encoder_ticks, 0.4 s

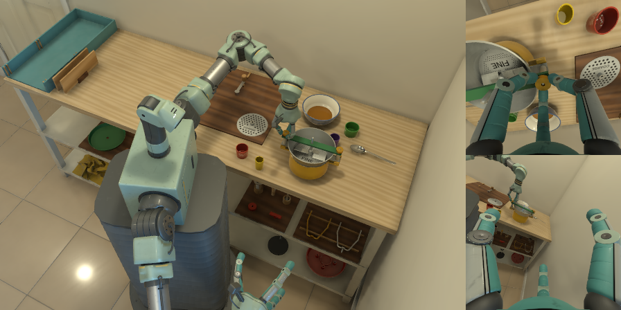R joints 23 61 30 108 -76 98 -148, 379 -344 397, 37 92 -10, 93 -37 -4, 142, tips 0 -82 147, 71 41 147, -71 41 147. L joints 116 65 -112 118 -113 105 -165, 409 342 156, -1 0 -100, -100 2 1, 20, tips 0 17 147, 17 -9 147, -16 -9 146. Torso joints 352. Base. Camera 358 -790 1421, -9 62 -78, 99 12 -2
2307,2743,2389,3273,1180,3163,366,142,0,-82,147,71,41,147,-71,41,147,3363,2792,779,3385,765,3245,174,20,0,17,147,17,-9,147,-16,-9,146,352,0,0,2048

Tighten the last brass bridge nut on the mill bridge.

2307,2743,2389,3273,1180,3162,366,142,0,-82,147,71,41,147,-71,41,147,3362,2791,779,3385,762,3245,177,27,0,22,147,19,-10,148,-19,-12,146,352,0,0,2048
